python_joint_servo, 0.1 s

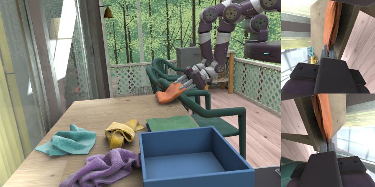R joints 7 44 52 91 -8 -67 -91, 522 -215 73, 87 3 -49, 49 2 87, 8. L joints -44 57 33 81 45 -54 -98, 522 -78 71, 87 -4 -48, -48 3 -88, 8. Torso joints 766. Base. Camera 790 1068 373, -3 -97 -26, -100 5 -8
right.servo_j([0.116, 0.765, 0.903, 1.586, -0.137, -1.174, -1.596])
right.gripper.move(0.008)
left.servo_j([-0.768, 0.997, 0.574, 1.411, 0.788, -0.950, -1.703])
left.gripper.move(0.008)
torso.move(0.766)
base.move(0.000, 0.000, 0.000)

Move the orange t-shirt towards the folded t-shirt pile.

right.servo_j([0.112, 0.654, 0.871, 1.676, -0.136, -1.064, -1.589])
right.gripper.move(0.005)
left.servo_j([-0.754, 0.902, 0.556, 1.482, 0.808, -0.869, -1.748])
left.gripper.move(0.005)
